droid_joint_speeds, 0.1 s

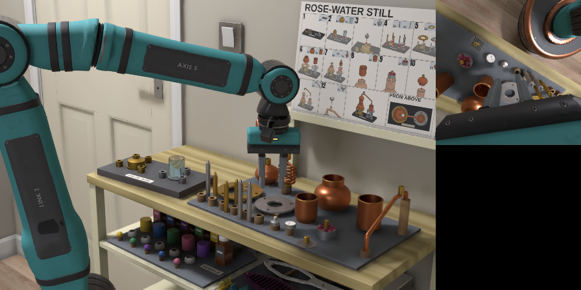R joints 26 -17 120 0 77 -78, 435 -179 114, 0 1 -100, -79 62 1, 30. Camera -443 -1133 598, 58 76 -29, 79 -61 0

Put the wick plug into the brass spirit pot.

[0.02, 0.05, 0.15, 0.00, -0.21, -0.02, 0.72]
